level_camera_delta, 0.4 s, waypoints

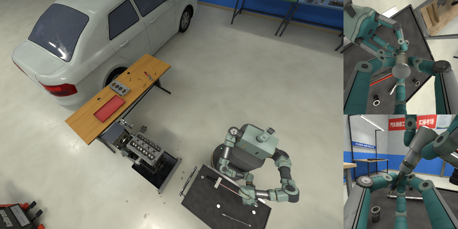R 565 1532 -60, -26 -26 -93, -89 43 13, 3, tips 0 -16 145, 3 4 145, -6 4 146. L 537 1469 -42, 39 87 -28, 71 -48 -51, 23, tips 0 23 145, 18 -11 145, -12 -8 145. Base. Camera 2515, -7 87 49, 100 9 0

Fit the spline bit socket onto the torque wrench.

R501500500501500500538t500530479i466478462m536478461 L499498501500500500477t500491497i489507494m509507494 B500500500
